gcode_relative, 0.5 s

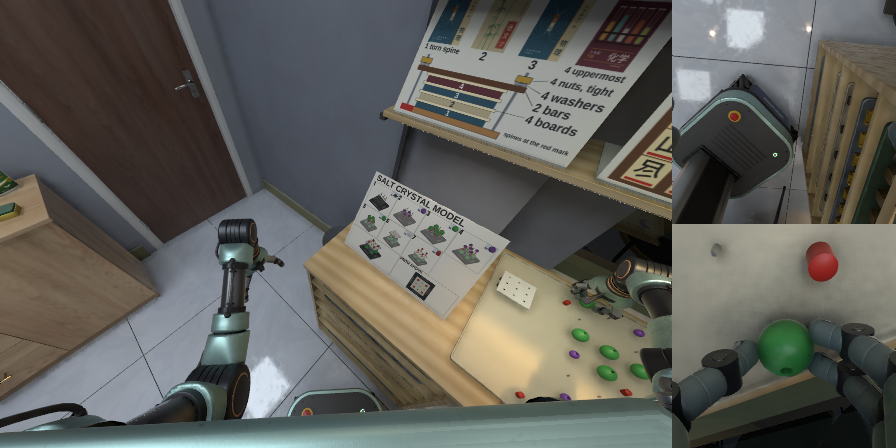R 370 -805 811, 9 -33 -94, 96 27 0, 29, tips 0 -24 145, 12 23 147, -12 22 147. L 475 213 846, 0 0 -100, 73 -68 0, 126, tips 0 75 145, 12 -74 147, -12 -74 147. Base. Camera 131 -6 1499, 65 -3 -76, -4 -100 0

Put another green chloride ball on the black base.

T1 G91 G1 X8.4 Y9.4 Z41.0 A0.0 B0.0 C0.0 S14.2
